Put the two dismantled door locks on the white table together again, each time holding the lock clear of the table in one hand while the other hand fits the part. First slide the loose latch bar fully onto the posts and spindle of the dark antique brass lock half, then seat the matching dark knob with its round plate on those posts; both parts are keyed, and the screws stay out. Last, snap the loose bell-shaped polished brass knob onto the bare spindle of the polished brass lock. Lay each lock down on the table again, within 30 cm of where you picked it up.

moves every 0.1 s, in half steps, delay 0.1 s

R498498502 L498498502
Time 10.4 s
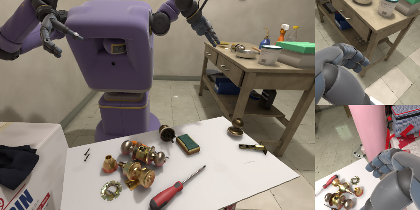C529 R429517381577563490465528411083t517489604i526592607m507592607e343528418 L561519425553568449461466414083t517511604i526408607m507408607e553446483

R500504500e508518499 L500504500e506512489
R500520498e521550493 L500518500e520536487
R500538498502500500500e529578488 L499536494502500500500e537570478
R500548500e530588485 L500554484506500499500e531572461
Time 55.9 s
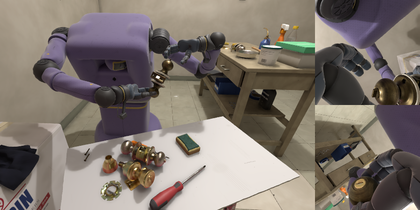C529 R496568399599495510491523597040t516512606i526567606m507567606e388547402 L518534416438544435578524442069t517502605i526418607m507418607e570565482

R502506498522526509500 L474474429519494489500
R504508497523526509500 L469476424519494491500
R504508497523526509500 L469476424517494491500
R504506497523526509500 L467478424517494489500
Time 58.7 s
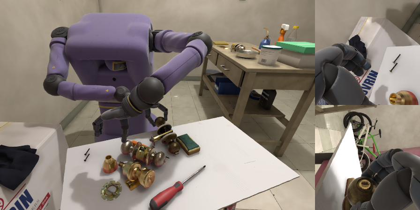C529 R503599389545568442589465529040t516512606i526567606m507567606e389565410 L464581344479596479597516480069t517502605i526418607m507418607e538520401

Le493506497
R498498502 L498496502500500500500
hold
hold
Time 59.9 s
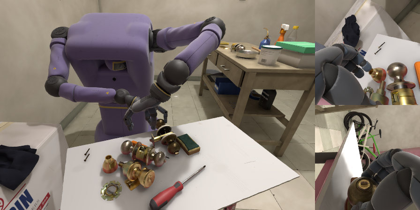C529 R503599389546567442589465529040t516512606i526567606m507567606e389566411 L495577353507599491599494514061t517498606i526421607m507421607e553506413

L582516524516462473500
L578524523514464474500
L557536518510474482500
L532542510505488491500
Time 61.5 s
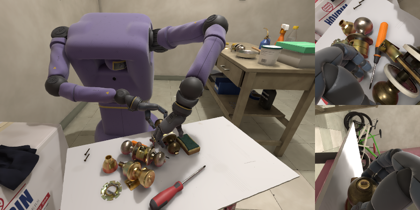C529 R503599389545568442589465529040t516512606i526567606m507567606e389565411 L514601358523597505591476535062t517498606i526421606m507421606e555508414

L511546504
L507528503
hold
L498496502
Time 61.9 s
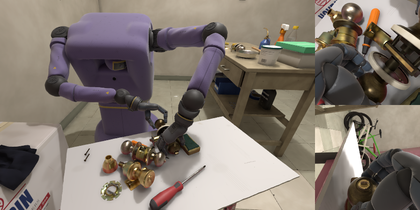C529 R503599389545568442589465529040t516512606i526567606m507567606e389565411 L516606358523597505591476535062t517498606i526421606m507421606e554512413

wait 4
L498494502
hold
hold
Li500503500m500503500
Lt500490499i500512500m500512500
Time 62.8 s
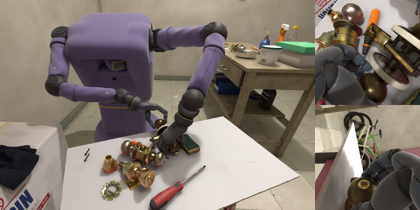C529 R503599389545568442589465529040t516512606i526567606m507567606e389565411 L515606358523597505591476535061t517498606i526422606m507422606e554512413

Li500512500m500512500
Lt500491499i500512500m500512500
Lt500490500i500512500m500512500
Lt500489499i500507498m500503499
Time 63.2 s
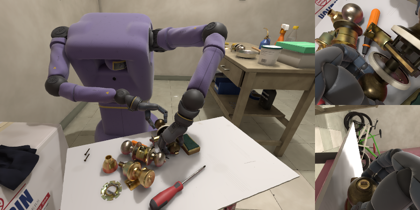C529 R503599389546568442589465529040t516512606i526567606m507567606e389565411 L515606358523597505591477535043t517491605i526433607m507433607e554512413

Lt502470494i500518494m500508497
Lt504454484i500527488m500514495
Lt505454483i500530487m500516495
R498484502494502499500 L498478502493500497500t505453481i500533485m500519494e503492504
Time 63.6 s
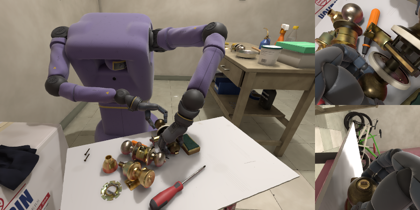C529 R503599389545567442589465529040t516512606i526567606m507567606e389565411 L516606358524597505591476535040t517488606i526433606m507433606e554512413

R498468502487502496500 L500452502487500494500m500520494e506472511
R499456504483500492500 L500432500481500493500
R499454504479500493500 L500424500478500491500
R501458504477500495500 L500424502475502494500
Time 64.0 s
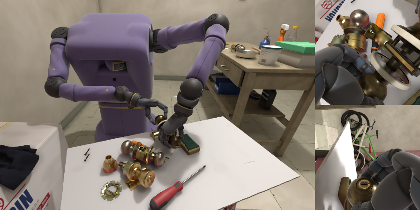C529 R503591389548557433588466534040t516512606i526567606m507567606e388567411 L516592358529595490589477538039t517488606i526433606m507433606e556501418

R503464504476502499500 L500428502471504494500
R507470503476504501500 L501432504469506494500
R507474503474504502500 L499434506467506497500e484436531
R507480503478504503500 L499446508471504498500e483450525
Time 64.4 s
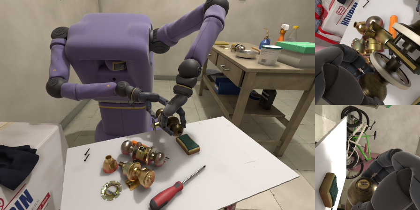C529 R505585389546546424589472537040t516512606i526567606m507567606e390568412 L516580357530590470590483539039t517488606i526433606m507433606e554486426

R505484503484504502500 L497462508480504499500e505484521
R502488502488504502500 L495474509486504498500e555542530
R502488502488502502500 L497472508486504498500e570564536
R504486501486502502500 L501466508482502499500e556556536
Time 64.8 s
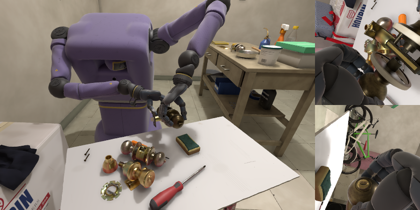C529 R506583389544538419590477538040t516512606i526567606m507567606e392569413 L516573358530585457591487538039t517488606i526434606m507433606e563490434

R506482499480504503500 L499452510475504498500e555562545
R508478499476506503500t508547479 L500442514469506496500e556570554
R510476499474506502500 L502440516465506497500
R508478497474506502500 L500442516465506497500
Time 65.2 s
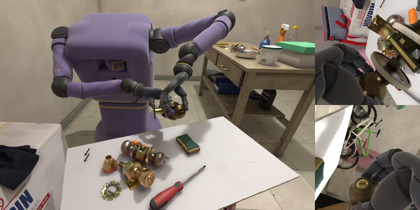C529 R508579388540524411592486537040t516512606i526567606m507567606e395569414 L517562360529573438593494537039t517488606i526434606m507433606e574505446

R507476495474506504500 L499442518465506497500
R507474495474508504500 L499444520465506499500
R507474495476508503500 L499444522467508499500
R509474495476506501500 L499446522467508497500
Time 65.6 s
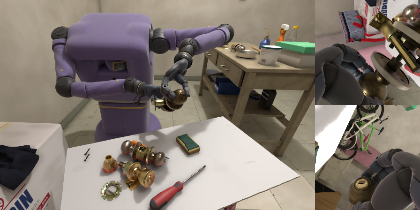C529 R510573386534506406594496533040t517512606i526567606m507567606e398568415 L517549364526552419595503532039t517489606i526434606m507434606e580519457

R509472493474506502500e518502510 L501448524467506497500
R507474491476508503500e518508514 L501452524467506497500
R507476491482508503500e516504510 L501458520473504498500
R505482493488506502500 L500470516480504499500
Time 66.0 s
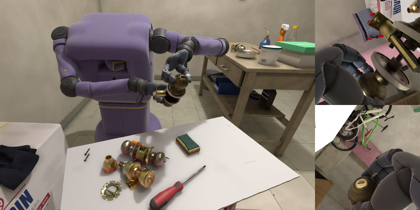C529 R511568384528491404596502528040t517512606i526567606m507567606e402570417 L517539367524532408596508528039t517489606i526434606m507434606e581534464

R502488498 L499482510
R498494500498500502500 L499492506
R498496500
hold
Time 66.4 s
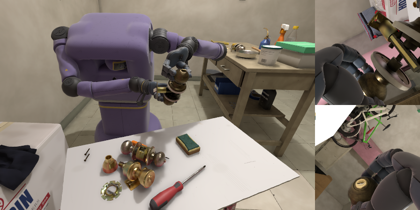C529 R511567384528489405596503528040t517512606i526567606m507567606e403569417 L518538368523529407596508527039t517489606i526434606m507434606e580537466

L498494502
L500490498503504504500
L503484493505506505500
L505482491505506505500
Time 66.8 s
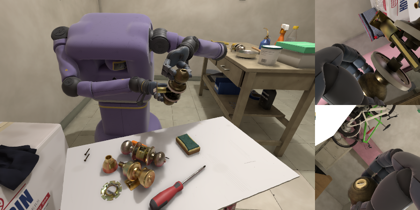C529 R511567384528489405596503527040t517512606i526567607m507567606e403569417 L518537367521531407596510525039t517489606i526434606m507434606e581536466

L503482492505506505500
L505482491505506507500
L504480489505506507500
L504474487505506505500
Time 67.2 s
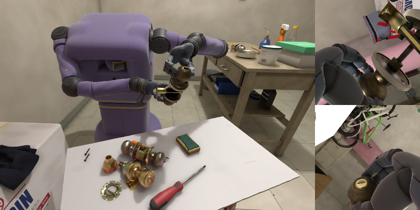C529 R511567384528489404596503527040t517512606i526567607m507567607e403569417 L519534364515536408597513521039t516489606i526434606m507434606e581532464

L506470485505506505500
L506466483
L508468483t507453480m500519494
L503478492
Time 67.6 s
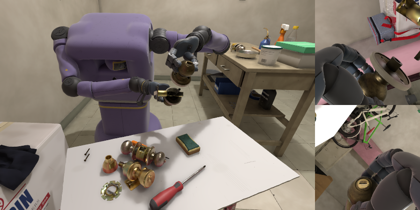C529 R511567384528490404596503528040t517512606i526567607m507567607e403569417 L520528360511538408597515518039t517489606i526434606m507434606e581526462

L500490500
hold
hold
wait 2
L499498504
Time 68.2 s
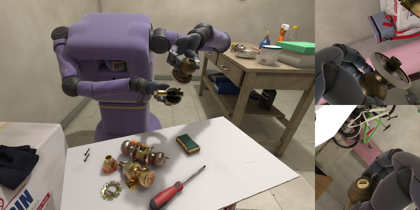C529 R512567384528490405596503528040t517512606i526567607m507567607e403569417 L521528359511538408597515519039t518489606i526434606m507434606e581526461

hold
hold
L498496502
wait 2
L500496502
L508500499502498500500
L518504495504494499500
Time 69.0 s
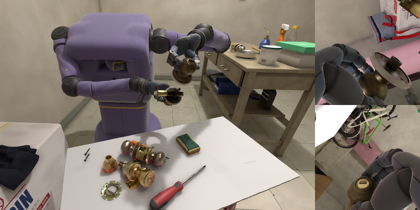C529 R512567384528490405596503528040t517512606i526567607m507567607e403569417 L522528359512538408597515519039t518489606i526434606m507434606e581526461

L529510494506492499500
L541516492508490499500
L551522489512486498500e498516502
Rt506546480 L559530489514484498500e498522500
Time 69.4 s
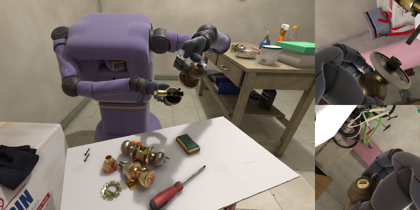C529 R512567384528490405596503528040t517512606i526567607m507567607e403569417 L531533357519544412595513528039t518489606i526434606m507434606e581529462

L565536491516484500500e498522500
L568540494520486499500e498524500
L568550496524488501500e495534493
L571560500526488500500e493538493
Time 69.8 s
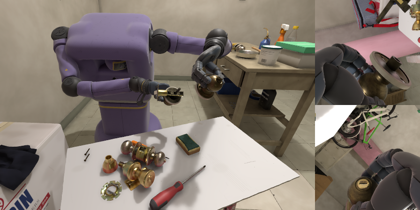C529 R512567384528490405596503528040t517512606i526567607m507567607e403569417 L544542355528555421592508538039t518489606i526434606m507434606e580537462

L574574505533492501500t504453480e490542487
L568588512541498502500e491530483
L555590516543504504500e495512480
L537578519539510502500e497502476
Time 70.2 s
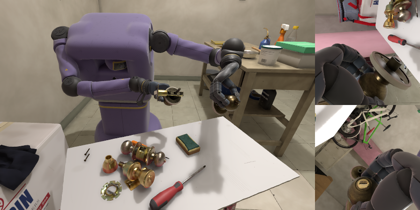C529 R512567384528490405596503528040t517512606i526567607m507567607e403569417 L559560356529574439591499542039t517488606i526434606m507434606e578544460

L523562519535514501500e494504471
L513552518530514500500
L507546519528516498500
L501544518530520498500
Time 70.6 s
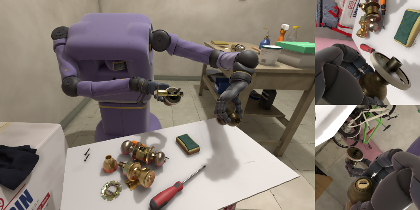C529 R511567384528490405596503528040t517512606i526567607m507567607e403569417 L564575360523587457594490532039t517488606i526434606m507434606e577545454

L496538517528522498500e483518456
L492532517526522496500e486508458
L490526518525522494500e484508458
L488522516525524494500e482508456
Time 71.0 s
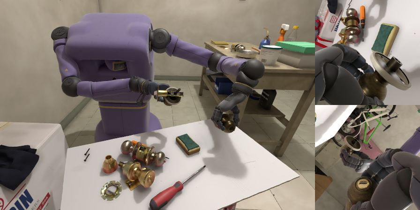C529 R512567384528490404596503528040t517512606i526567607m507567607e403569417 L564584364520594473598483513039t517488606i526434606m507434606e574547446

L488518514523524493500e482504458
L490510514521522493500e482504462
L490504514517520493500e485500468
L490502512515520494500e488496471
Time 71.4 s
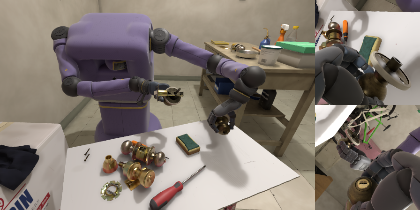C529 R512567384528490405596503528040t517512606i526567607m507567607e403569417 L562589367521597486597478492039t516488606i526434606m507434606e571547439

L493498509511516494500e490496475
L493496507509512495500e491498479
L495494507508510497500e491498483
L497494507504506497500
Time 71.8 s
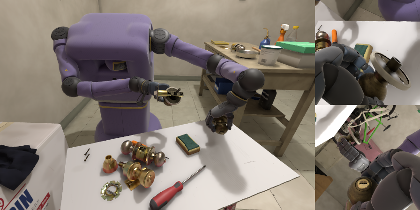C529 R512567384528490404596503528040t517512606i526567607m507567607e403569417 L560589368523597491595475479039t516488606i526434606m507434606e570545436

L497496505502504498500
hold
hold
hold
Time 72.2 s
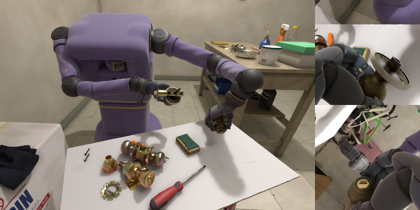C529 R512567384528490405596503528040t517512606i526567607m507567607e403569417 L560589369524597492594475476039t516488606i526434606m507434606e570545435

L498518502
L498544502
L498558502t506453480
L498556502
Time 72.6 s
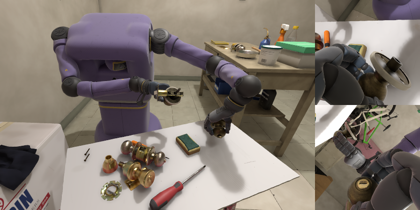C529 R512567384528490405596503528040t517512606i526567607m507567607e403569417 L560598369524597492594475476039t516488606i526434606m507434606e569548436

L498546502
L498532502
L498514502
hold
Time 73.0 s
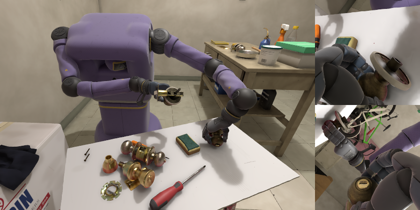C529 R512567384528490405596503528040t517512606i526567607m507567607e403569417 L560606369524597492594475476039t517488606i526434606m507434606e568551435

Rt505546480
hold
L498498502t505463489i500525491m500515497
Lt501487498i500509498m500505499
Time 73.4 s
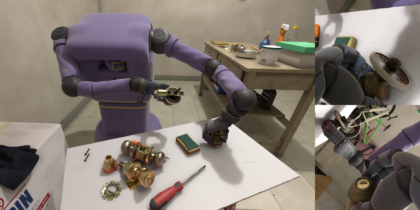C529 R511567384528490405596503528039t516512605i526567607m507567607e403569417 L560606369524597492594475476039t517489606i526434606m507434606e568551435

Lt500501500i500499500m500499500
Lt500503500i500497500m500497500
L500498502t500504500i500495500m500495500
Lt500513499i500485500m500485500
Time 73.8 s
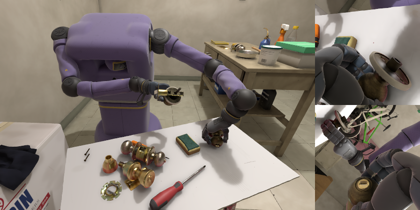C529 R512567384528490405596503528039t516512605i526567607m507567607e403569417 L560606369524597492594475476046t517492606i526431607m507431607e568551435

Lt500511499
Lt500505500i500494500m500493500
R496496503498498500500 L496490503t500499500i500501500m500501500
R487498508496488499500 L492470503t500496501
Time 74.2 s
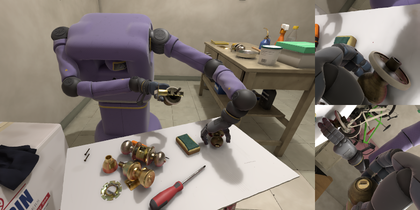C529 R511567384528490405596503528039t516512605i526567607m507567607e403569417 L560606369524597492594475476065t516501605i526420607m507420607e568551435

R476498514493476497500 L487446506t500497500
R466500519491468495500 L481432511500500502500
R465500521489464496500 L474426516501502506500
R465500521489462496500 L465422525500506512500
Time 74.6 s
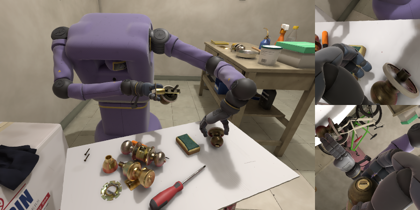C529 R506568388548483414588503548039t516512605i526567607m507567607e390571414 L556593370522597492594477476060t516498605i526422607m507422607e571547437

R465500521489462496500 L455418535499510520500
R465500521489462496500 L447418542499512524500
R465500521487462496500 L444420545500514526500
R464502519488462498500 L444422545500516528500
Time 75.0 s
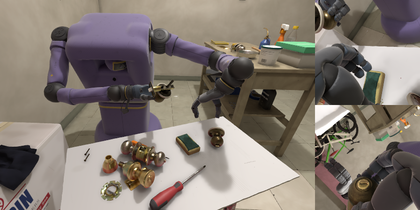C529 R499568393570475433570506571039t516512605i526567607m507567607e379580420 L545576378505599490594492467060t516498605i526422607m507422607e574542442

R464504519488462498500 L446422544500516528500
R465502521489462496500t508546480 L446422544500514528500
R465500521489462494500 L444420545500514528500
R465498521489460494500 L444420545500514528500
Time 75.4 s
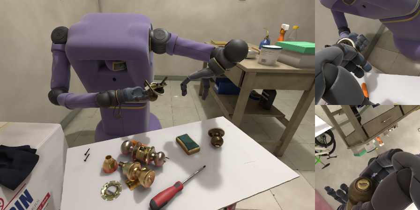C529 R492570397585469457548511587039t516512605i526567607m507567607e377587427 L532559388483598491589512457060t516498605i526422607m507422607e576538446

R466498519489462496500 L444422545500514526500
R474498516492468497500 L444422545500514526500
R480498513493476497500 L442424545500514528500
R489496508 L442426543500514528500
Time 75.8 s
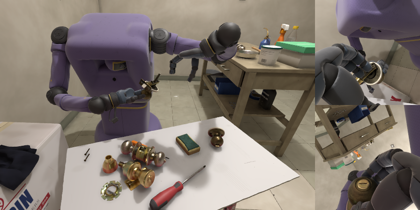C529 R486570401592464482525516595039t516512606i526567607m507567607e376585426 L518541398460591494579531447060t516498605i526422607m507422607e577536447

R497496505498496498500 L441436541500514526500
L445474528501510518500
L456510517499506510500
L475516508
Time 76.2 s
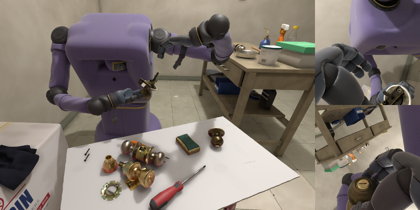C529 R486570401592464482525516596039t516512606i526567607m507567607e376585425 L508537403449586497571540442060t516498605i526422607m507422607e576538445

L490506503500500502500
hold
hold
L490510497508500497500t500493501i500505500m500505500
